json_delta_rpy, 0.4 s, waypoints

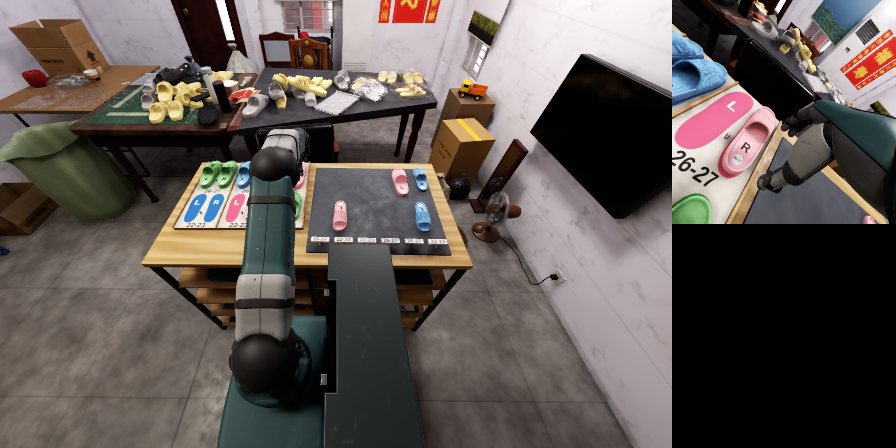R 84 -763 113, 1 -7 -100, 1 -100 7, 76, tips 15 1 125, 21 92 126, 4 93 125. Base. Head -90 50. Camera -60 96 746, 0 -64 -77, -100 0 0

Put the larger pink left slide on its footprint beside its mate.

{"arm": {"position": {"x": -13.8, "y": -37.2, "z": -18.1}, "rotation": {"roll": -1.2, "pitch": 0.3, "yaw": -0.5}, "thumb": {"thumb_x": 0.1, "thumb_y": 0.1, "thumb_z": 0.0}, "index": {"index_x": 0.0, "index_y": 0.7, "index_z": 0.1}, "middle": {"middle_x": 0.0, "middle_y": 0.3, "middle_z": 0.5}}}
